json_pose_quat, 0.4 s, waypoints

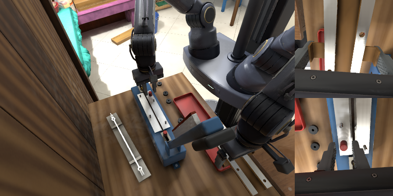R 459 -10 116, 0 0 -100, 99 -12 0, 28. L 377 373 124, 0 0 -100, 99 -13 0, 103. Base. Camera 658 457 666, -24 -60 -76, -88 47 -10
{"right": {"position": [0.459, -0.010, 0.116], "rotation": [0.001, -0.749, -0.662, -0.002], "gripper": 0.028}, "left": {"position": [0.377, 0.373, 0.124], "rotation": [0.000, 0.752, 0.659, 0.000], "gripper": 0.103}, "base": [0.000, 0.000, 0.000]}

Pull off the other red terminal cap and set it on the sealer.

{"right": {"position": [0.493, 0.136, 0.122], "rotation": [0.001, -0.749, -0.662, -0.001]}, "left": {"position": [0.378, 0.374, 0.125], "gripper": 0.093}}
